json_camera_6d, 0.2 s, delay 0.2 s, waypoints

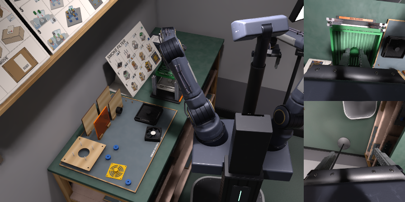R 580 -184 1668, 7 71 70, -99 -6 15, 110. L 101 -196 1851, 7 72 70, -40 66 -64, 25. Base. Camera 1345, -7 -71 -70
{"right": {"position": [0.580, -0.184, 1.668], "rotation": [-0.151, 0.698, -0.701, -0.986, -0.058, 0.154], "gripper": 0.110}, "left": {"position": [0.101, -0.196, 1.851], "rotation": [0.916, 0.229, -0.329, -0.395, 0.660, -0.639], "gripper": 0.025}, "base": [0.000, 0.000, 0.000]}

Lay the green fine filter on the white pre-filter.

{"right": {"position": [0.580, -0.184, 1.668], "rotation": [-0.151, 0.698, -0.700, -0.986, -0.059, 0.154], "gripper": 0.110}, "left": {"position": [0.102, -0.190, 1.856], "rotation": [0.913, 0.240, -0.330, -0.403, 0.656, -0.638], "gripper": 0.000}, "base": [0.000, 0.000, -0.001]}
